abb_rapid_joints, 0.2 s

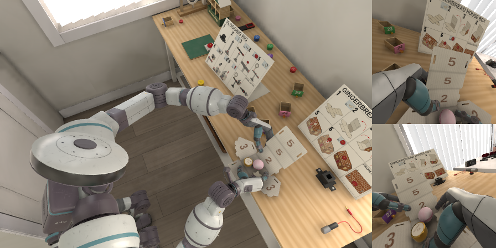R joints 49 13 -18 126 1 -75 80, 746 -66 781, 47 60 -65, 79 -61 2, 65, tips 21 0 153, 21 116 154, 9 54 93. L joints 94 37 -56 95 70 -61 76, 839 9 817, -18 -75 -63, -93 -8 37, 32, tips 22 -39 153, 30 -96 155, 6 -86 154. Torso joints 279. Base. Camera 392 -378 1915, 11 52 -85, 94 -34 -9
T_ROB_R: MoveAbsJ [48.7,12.9,-18.4,125.9,1.1,-75.3,79.9], vmax, fine, tool0;
T_ROB_R: g_MoveTo 65.3;
T_ROB_R: Set_thumb [21.1,-0.5,152.8];
T_ROB_R: Set_index [21.5,116.2,154.3];
T_ROB_R: Set_middle [8.7,54.3,92.7];
T_ROB_L: MoveAbsJ [94.0,36.9,-55.8,95.0,70.0,-61.0,76.1], vmax, fine, tool0;
T_ROB_L: g_MoveTo 31.8;
T_ROB_L: Set_thumb [21.6,-38.6,153.5];
T_ROB_L: Set_index [29.5,-95.8,154.7];
T_ROB_L: Set_middle [5.9,-85.7,154.2];
Set_torso [279.3];
Set_base [0.0,0.0,0.0];

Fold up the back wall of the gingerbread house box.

T_ROB_R: MoveAbsJ [48.2,12.7,-18.2,125.4,1.6,-74.6,80.3], vmax, fine, tool0;
T_ROB_R: g_MoveTo 65.7;
T_ROB_R: Set_thumb [20.9,-1.0,152.9];
T_ROB_R: Set_index [22.0,116.5,154.8];
T_ROB_R: Set_middle [8.4,53.6,92.5];
T_ROB_L: MoveAbsJ [91.4,39.2,-55.9,101.0,61.7,-55.4,78.1], vmax, fine, tool0;
T_ROB_L: g_MoveTo 28.0;
T_ROB_L: Set_thumb [21.6,-42.6,153.5];
T_ROB_L: Set_index [29.6,-95.1,154.7];
T_ROB_L: Set_middle [5.9,-85.6,154.6];
Set_base [0.0,0.2,0.0];
